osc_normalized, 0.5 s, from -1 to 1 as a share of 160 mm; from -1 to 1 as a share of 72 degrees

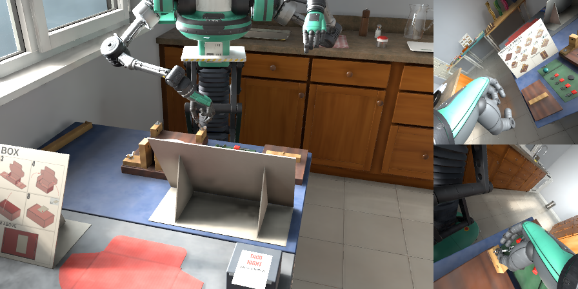R 316 -44 862, 0 -1 -100, -31 95 -1, 20, tips 15 29 124, 24 65 125, 6 65 125, -10 40 66, -21 39 60. L 399 332 1159, 0 0 -100, -98 21 0, 15, tips 18 -26 107, 17 -68 108, 6 -43 74, -10 -40 66, -21 -40 59. Base. Camera 1833 27 1542, -89 -1 -46, -1 100 0

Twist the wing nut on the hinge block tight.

[-0.005, 0.007, -0.140, 0.003, -0.001, -0.111, 0.57, 0.000, 0.000, 0.000, 0.000, 0.000, 0.000, 0.000, 0.000, 0.000, 0.000, 0.000, 0.000, 0.000, 0.000, 0.000, 0.000, 0.000, 0.000, 0.000, 0.000, 0.000, 0.69, 0.000, 0.000, 0.000, 0.000, 0.000, 0.000, 0.000, 0.000, 0.000, 0.000, 0.000, 0.000, 0.000, 0.000, 0.000, 0.000, 0.000, 0.000]
